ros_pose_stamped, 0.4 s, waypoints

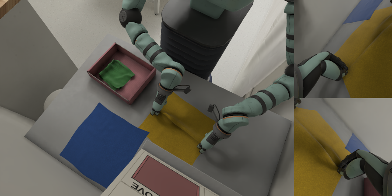R 453 64 811, 0 0 -100, 100 -3 0, 0, tips 14 36 102, 17 48 104, 3 51 104. L 475 291 811, 0 0 -100, -100 9 0, 0, tips 13 -39 101, 18 -46 104, 3 -46 103. Base. Camera 674 181 1598, -28 -23 -93, -57 82 -3
right_pose: {position: {x: 0.4534, y: 0.0637, z: 0.8111}, orientation: {x: -0.719, y: -0.695, z: 0.000, w: 0.001}}
right_gripper: {position: 0.0001}
right_thumb: {thumb_x: 0.0138, thumb_y: 0.0365, thumb_z: 0.1017}
right_index: {index_x: 0.0172, index_y: 0.0478, index_z: 0.1037}
right_middle: {middle_x: 0.0034, middle_y: 0.0506, middle_z: 0.1039}
left_pose: {position: {x: 0.4749, y: 0.2914, z: 0.8109}, orientation: {x: -0.675, y: 0.738, z: 0.000, w: 0.001}}
left_gripper: {position: 0.0000}
left_thumb: {thumb_x: 0.0128, thumb_y: -0.0393, thumb_z: 0.1009}
left_index: {index_x: 0.0179, index_y: -0.0459, index_z: 0.1036}
left_middle: {middle_x: 0.0034, middle_y: -0.0463, middle_z: 0.1031}
base: {forward: 0.0000, left: 0.0000, turn_left: 0.000}

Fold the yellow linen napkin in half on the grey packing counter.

right_pose: {position: {x: 0.4534, y: 0.0633, z: 0.8095}, orientation: {x: -0.719, y: -0.695, z: 0.001, w: 0.002}}
right_gripper: {position: 0.0000}
right_thumb: {thumb_x: 0.0138, thumb_y: 0.0444, thumb_z: 0.0987}
right_index: {index_x: 0.0167, index_y: 0.0422, index_z: 0.1015}
right_middle: {middle_x: 0.0034, middle_y: 0.0476, middle_z: 0.1029}
left_pose: {position: {x: 0.4752, y: 0.2914, z: 0.8110}, orientation: {x: -0.675, y: 0.738, z: 0.000, w: 0.001}}
left_thumb: {thumb_x: 0.0145, thumb_y: -0.0463, thumb_z: 0.0983}
left_index: {index_x: 0.0170, index_y: -0.0392, index_z: 0.1015}
left_middle: {middle_x: 0.0034, middle_y: -0.0434, middle_z: 0.1033}
